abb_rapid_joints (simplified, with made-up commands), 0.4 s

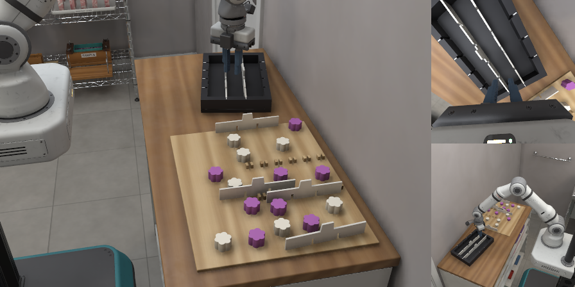R joints -14 40 98 0 42 -37, 606 134 103, 0 0 -100, 77 -63 0, 22. Torso joints 544. Base. Camera 325 -1080 723, 15 80 -57, 98 -19 -1
MoveAbsJ [-13.8,40.1,97.9,0.0,42.0,-36.9], v10, fine, tool0;
g_MoveTo 22.0;
Set_torso [543.9];
Set_base [0.0,0.0,0.0];

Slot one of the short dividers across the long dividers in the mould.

MoveAbsJ [-8.1,39.2,99.8,0.2,41.0,-24.7], v150, fine, tool0;
Set_base [0.1,0.0,0.0];
